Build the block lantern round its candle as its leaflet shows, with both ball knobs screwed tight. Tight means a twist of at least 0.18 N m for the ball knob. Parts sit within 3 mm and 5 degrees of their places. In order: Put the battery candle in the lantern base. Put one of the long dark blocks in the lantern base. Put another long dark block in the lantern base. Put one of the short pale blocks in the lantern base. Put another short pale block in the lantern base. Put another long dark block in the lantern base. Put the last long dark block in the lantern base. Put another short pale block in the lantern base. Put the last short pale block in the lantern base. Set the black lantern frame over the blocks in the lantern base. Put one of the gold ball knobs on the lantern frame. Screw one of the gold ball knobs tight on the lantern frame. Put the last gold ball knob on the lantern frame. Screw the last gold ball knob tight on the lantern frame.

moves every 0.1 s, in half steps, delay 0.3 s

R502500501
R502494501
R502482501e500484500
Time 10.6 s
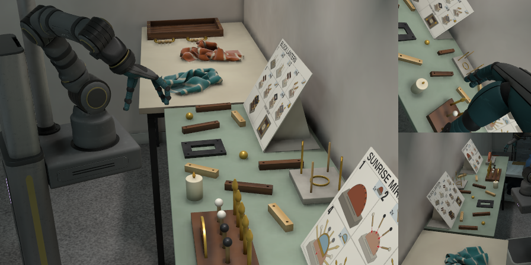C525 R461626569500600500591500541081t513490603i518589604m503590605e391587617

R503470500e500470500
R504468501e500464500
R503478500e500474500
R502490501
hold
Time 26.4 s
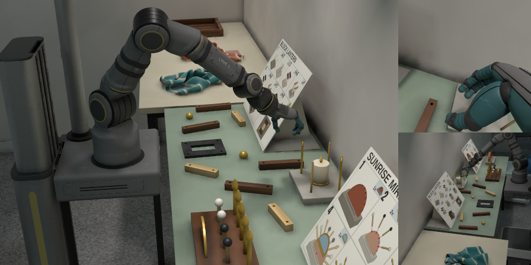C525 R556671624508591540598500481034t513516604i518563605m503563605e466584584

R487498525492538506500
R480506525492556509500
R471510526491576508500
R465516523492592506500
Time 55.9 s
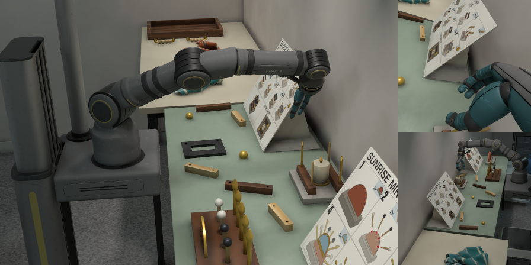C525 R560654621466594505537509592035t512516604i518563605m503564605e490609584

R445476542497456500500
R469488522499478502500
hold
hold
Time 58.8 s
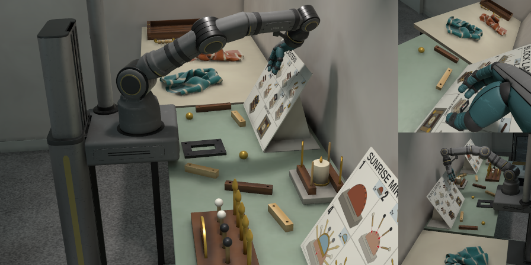C525 R554646687468593483484512598035t512516604i518563605m503564605e502605645

R450564583495422496500
R441574597494410495500
R438580604495404493500
R435582605495402493500
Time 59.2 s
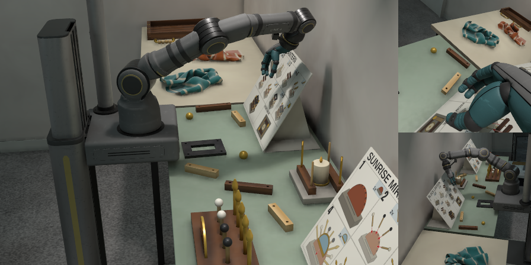C525 R550652694474593475461514591035t512516604i518563605m503564605e503607650

R435584605498400493500
R434582603498400493500
R434582603501400493500
R435582599501404493500
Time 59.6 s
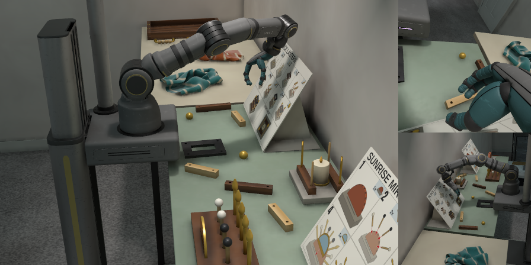C525 R540666712496593463419518555035t512516604i518563605m503564605e505612665

R443582585502416494500
R454580569502432494500
R473566542503456497500
R486550520
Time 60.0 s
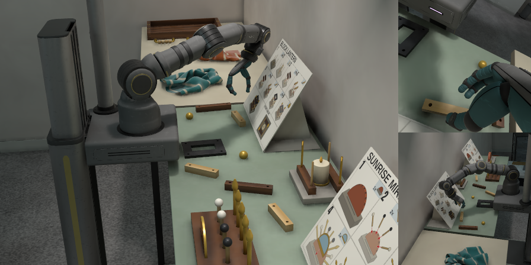C525 R529681730521592468402522500035t512516604i518563605m503564605e502619682

R497528503
hold
hold
hold
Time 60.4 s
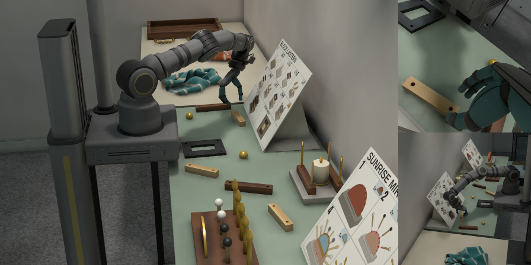C525 R525692737530592475406524476035t512516604i518563605m503564605e498626691

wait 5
R500508497501500498500
R500522497
R501540496
R500550497
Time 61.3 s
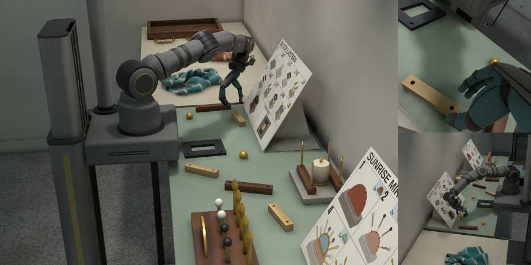C525 R525693737530592475406524476035t512516604i518563605m503564605e499626691

R500548497
R500538497
R501522498
R501510498
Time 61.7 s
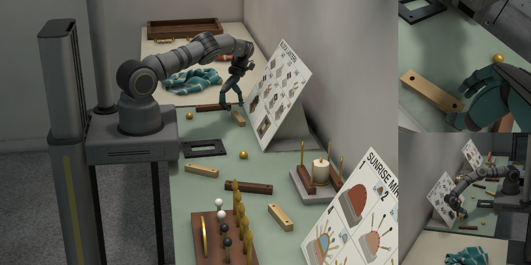C525 R525699737530592476406524476035t512516604i518563605m503564605e499628692

hold
Rt500503500i500498500m500498500
Rt500509500i500492500m500493500
Rt500512500i500489500m500489500
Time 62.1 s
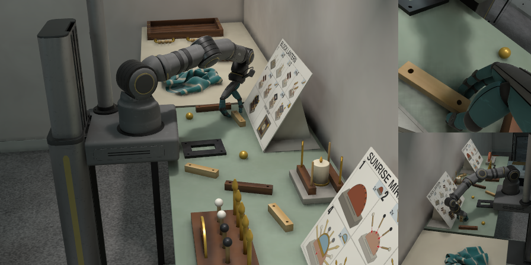C525 R525704737530592476406524476035t512516604i518563605m503563605e499631692

Rt500511500i500489500m500489500
Rt501500500i499500500m500501500
Rt501508497i499498498m500501499
Rt502516494i499493497m500499498
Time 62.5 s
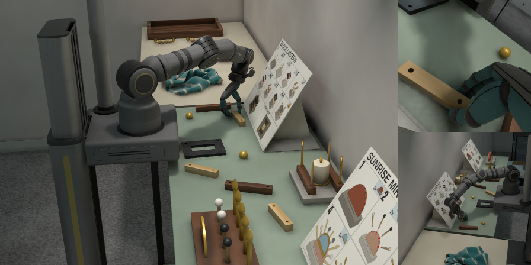C525 R525704737530592476406524476020t512523605i518555605m503556605e499631692

Rt502519493i500489496m500495498
R498498499t501515495
R498490499t501516495i500487496m500493498
R500480497
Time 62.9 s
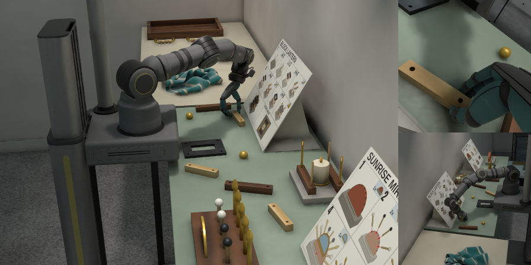C525 R525704737530592476406525476019t513525604i517556605m503557605e499631692

R501460498i499487496
R500448497
R498448499
R500460497
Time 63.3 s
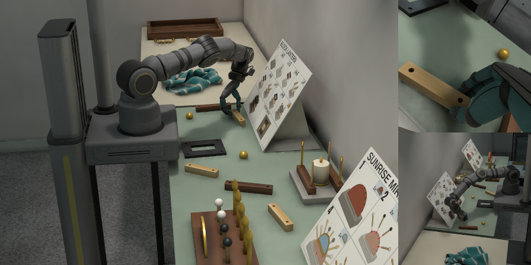C525 R525702737530592476406525476018t513525604i518555605m503556605e499630692

R501476498
hold
hold
hold
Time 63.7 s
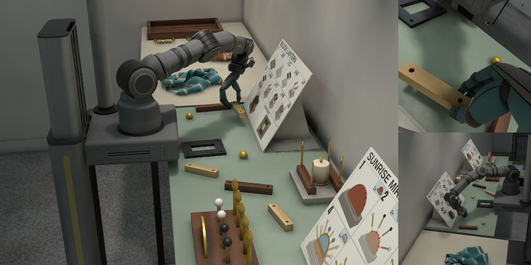C525 R525695737530592476406525476018t513525604i518555605m503556605e499626691

R500486497
R500468497e502490494
R500434497
R501406493500504500500
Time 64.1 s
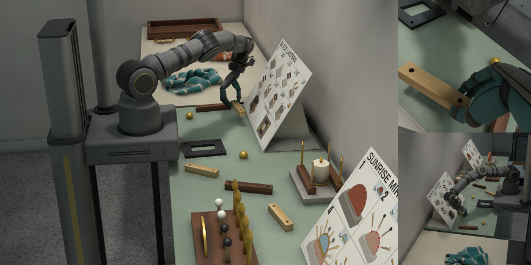C525 R525693737530592476406525476018t513525604i518555605m503556605e499625691

R505378481500516500500
R509368464500534500500
R521386437499558502500
R527416413500580503500
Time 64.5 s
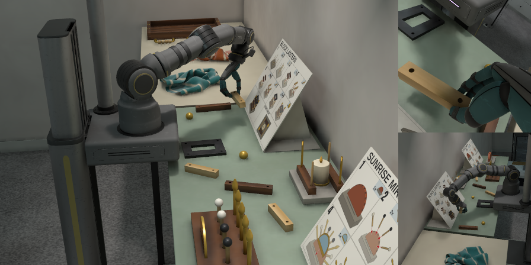C525 R525682736530592476406525477018t513525604i518555605m503556605e499621689

R534454399499594504500
R535478391500598503500
R535494391500600503500
R535498391502600504500e493460383
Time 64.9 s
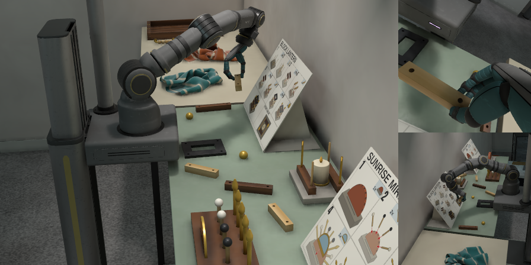C525 R528664725519592467404524512018t513525604i518555605m503556605e499611680

R535500391502600504500
R536500390502598504500t500517494m501494498
R534500389502598501500
R533498387502598501500
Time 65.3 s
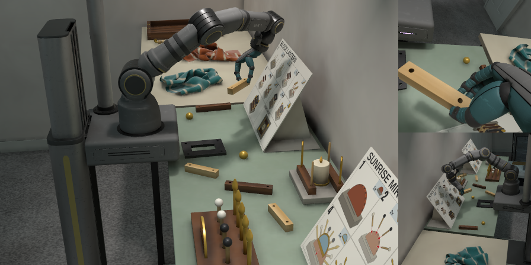C525 R533662707496593463427523564018t513525604i518555605m503556605e500602660

R533498387502598501500
R533500387503598503500
R533500387504598501500
R531502386504598501500
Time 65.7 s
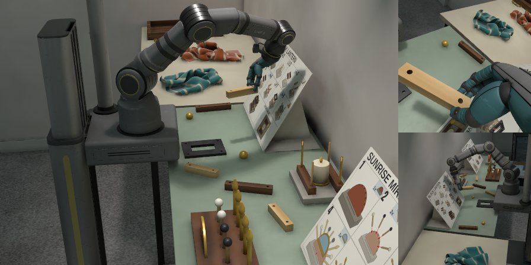C525 R538662691478593471468522592017t511525604i518554605m504556605e494595643

R531502386503598500500
R530502388503598500500
R530502388501598498500
R527502388501598498500
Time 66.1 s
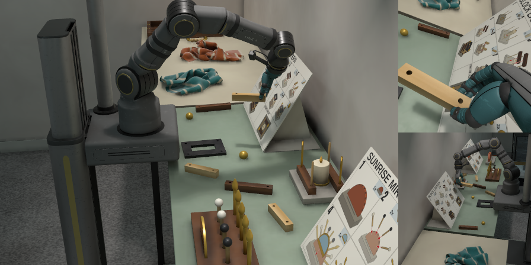C525 R543663672465593490525519595017t511525604i518554605m504556605e484589634

R527504388501598498500t503517494
R527504388501598498500
R526506389501598498500
R526506389501598498500
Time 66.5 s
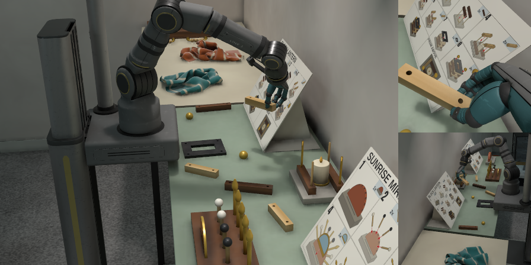C525 R549663651467593515578518560017t511525604i518554605m504556605e475585631

R525506391501598498500
R525506391500600497500
R525506394500598497500
R525506394498598496500
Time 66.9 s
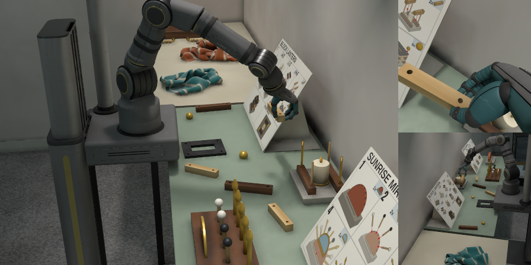C525 R554664632482593532598517506017t512525604i518554605m504556605e470582632

R527506395500598497500
R525506397498598499500
R527506398498598499500
R527506401496598499500
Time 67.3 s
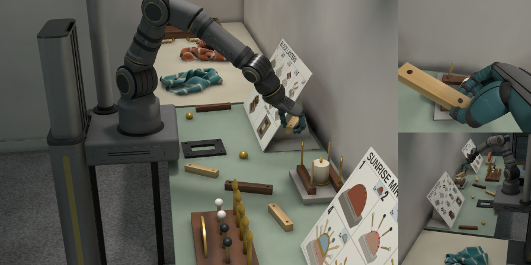C525 R559665614504593537585516450017t512525604i518554605m504556605e470581634

R526504408496590499500
R525504419496580499500
R518502440496560499500
R515502460496540499500
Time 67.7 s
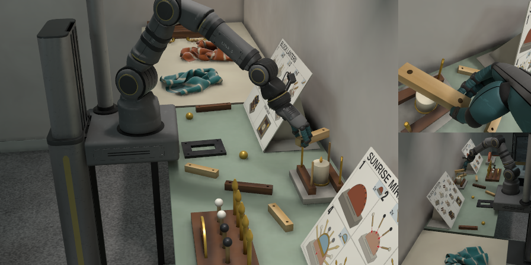C525 R564667596525593529543516411017t512525604i518554605m504556605e477583639

R508502481497522500500
hold
R501502498499502502500
hold
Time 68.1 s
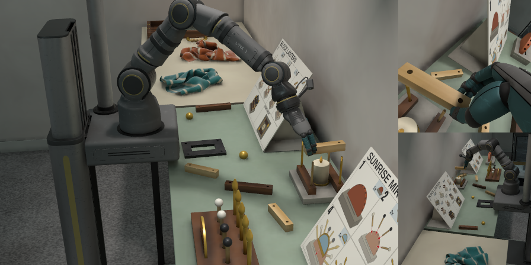C525 R567667586533593518512515402017t512525604i518554605m504556605e487589644

hold
hold
hold
R502500501
R500500503t503516495m500493497
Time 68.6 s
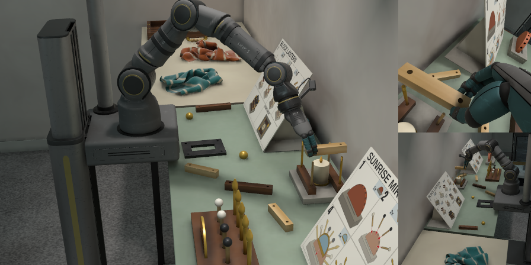C525 R567667584533593516508514401017t512525604i518554605m504556605e489590645

hold
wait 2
R503508505500502500500
R508516509503504500500
R510524513503504500500
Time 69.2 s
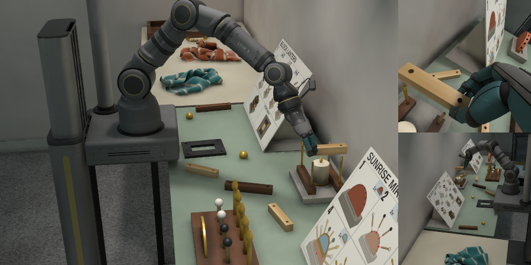C525 R567667585533593516508514401018t513525604i518554605m504556604e489590645

R510526513503504500500
R508524509
R503522505
R502522501
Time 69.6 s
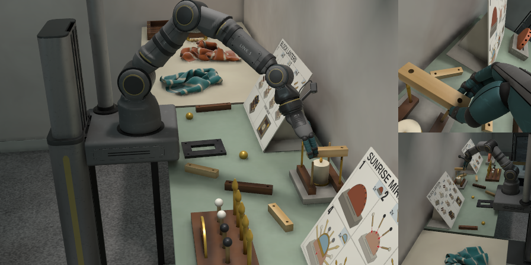C525 R568670586534593516507515401018t513525604i518554605m504556604e490591646

R500520500
hold
hold
hold
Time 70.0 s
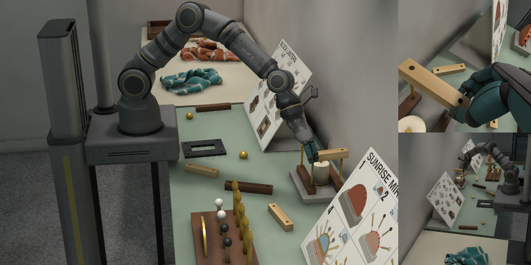C525 R569674587534593516506515401018t513525604i518554605m504556604e492592646

R500500500
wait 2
R503506500499500504500
R503514500498498509500
R503530500498498509500
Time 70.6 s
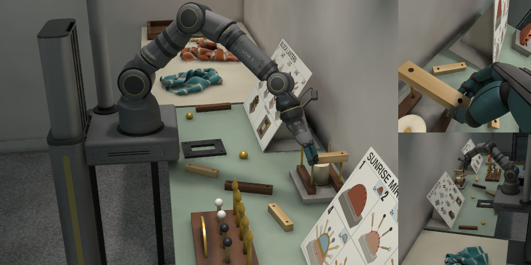C525 R569675587534593516506515401017t513525604i518554605m504555604e493593646

R503544500
R500556500
R500560500t501517494m500495498
R500558500
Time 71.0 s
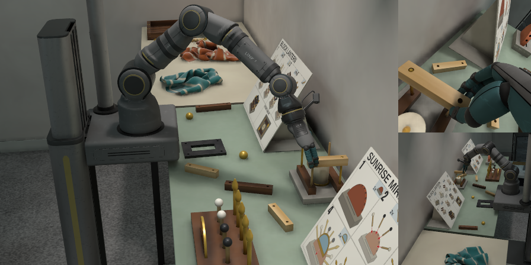C525 R569678587530594516506515401017t513525604i518554605m504555604e494595646

R500552500
R500538500
R500526500500500497500t501513496i500491497m500496499
R498514499t500504499i500497499m500498500
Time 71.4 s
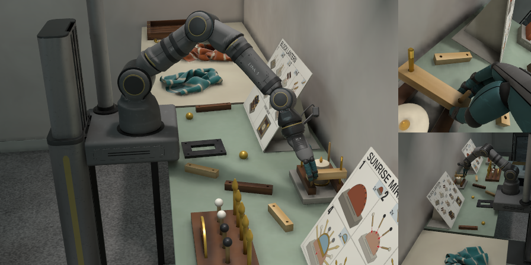C525 R569688587530594516506515401017t512525604i518554605m504556604e498599646

Rt500499500i500501500m500501500
Rt500499500i500501500m500501500
R500500500t500499500i500502500m500502500
Rt500498500i500502500m500503500
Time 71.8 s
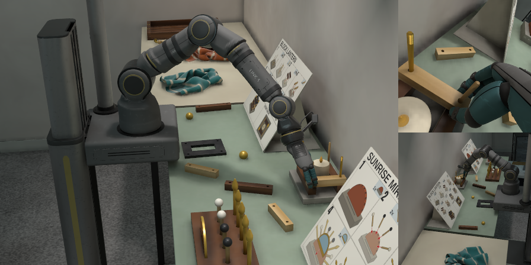C525 R569693587531594516506514401019t512524604i518555605m504556604e500602646

Rt500497500i500503500
hold
Rt500497500
Ri500501500
Ri500501500m500501500
Rm500501501
hold
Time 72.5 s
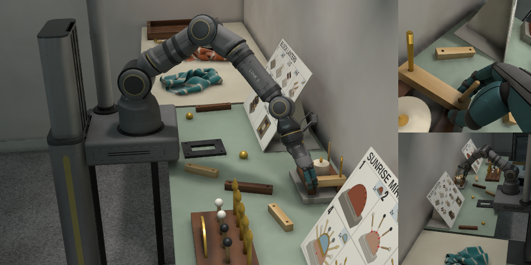C525 R569693587531594516506514401026t512520604i518559605m504560604e500602646

hold
R500486500
R500470500
R500436500
R497408500500498500500t501497500i499503500m500502500
R491376505500488500500
R478366511500474500500
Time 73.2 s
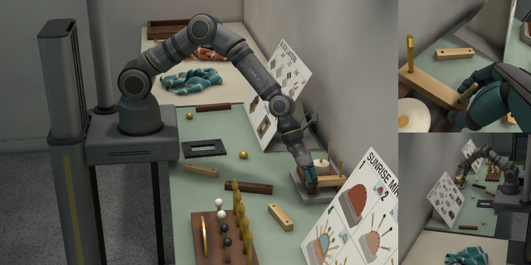C525 R569691587531594516506514401029t512519604i518560605m504561605e499601646

R455386523497450500500i500501500
R434420534496426499500
R420458541496410499500
R416480542496402499500
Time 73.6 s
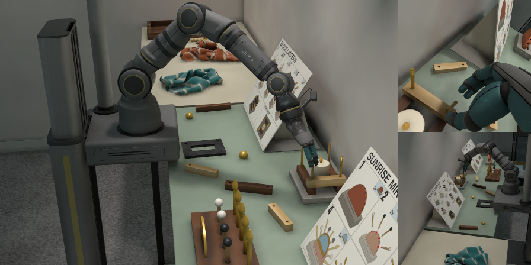C525 R568673588530594517512514402034t513516604i517563605m504563605e491591646

R416494545497402497500
R418496547497400495500
R418498547498400493500
R418498547498400493500
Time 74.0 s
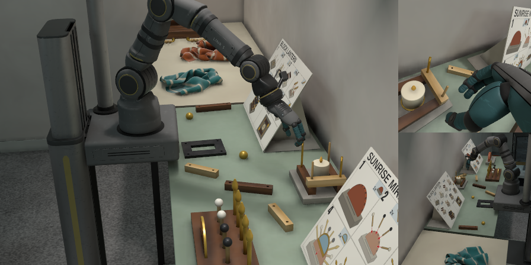C525 R555663595520594527555512418034t513516604i518563605m504563605e471580640

R419498548499402494500
R418500549501402493500
R418500549502400494500
R417500548502400494500
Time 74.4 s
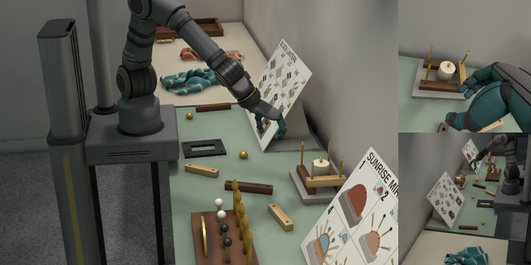C525 R540663603505595531592508462034t513516604i518563605m504563605e460577637

R417500548504400495500
R415504550504402495500
R417518551504402498500e499506479
R418538549504404498500
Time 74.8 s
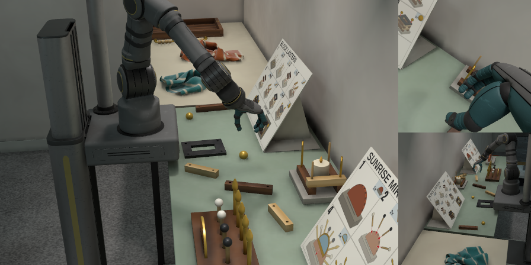C525 R525662611490595529598504519034t513516604i518563605m504563605e457577636

R430578541506418499500
R445612532506434499500
R467628522503460500500
R486622511500480500500
